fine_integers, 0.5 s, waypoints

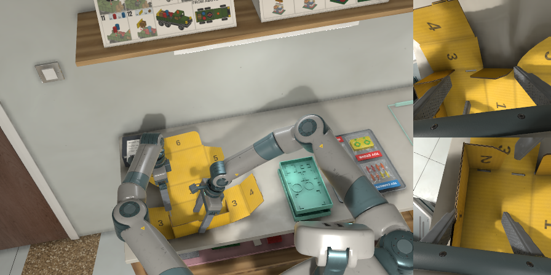R 614 109 20, 4 38 -93, 98 -18 -4, 82. L 742 193 70, -17 3 -98, 97 -14 -18, 128. Base. Camera -237 334 1473, 63 -21 -75, -40 -91 -7
61447,10896,1965,-21907,-18082,-3962,8210,74181,19345,7034,-22707,-19617,1688,12800,0,0,0

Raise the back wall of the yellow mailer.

61368,10928,957,-21776,-17968,-3620,8185,71020,19786,8851,-22715,-19615,1707,12800,5,-13,-1
